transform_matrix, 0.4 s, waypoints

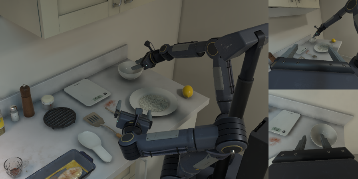R 677 -245 136, 78 19 -59, 34 -93 15, 50. L 284 204 287, 63 -77 -7, -75 -59 -29, 110. Camera -364 960 1054, 54 -63 -56, -74 -68 4
right matrix: 0.520 0.341 0.783 0.677 0.319 -0.928 0.192 -0.245 0.793 0.150 -0.591 0.136; gripper: 0.050
left matrix: -0.183 -0.752 0.634 0.284 -0.242 -0.590 -0.770 0.204 0.953 -0.294 -0.073 0.287; gripper: 0.110

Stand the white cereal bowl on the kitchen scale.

right matrix: 0.527 0.366 0.767 0.704 0.346 -0.917 0.200 -0.231 0.777 0.160 -0.609 0.125
left matrix: -0.185 -0.752 0.633 0.284 -0.242 -0.590 -0.771 0.204 0.953 -0.295 -0.072 0.287
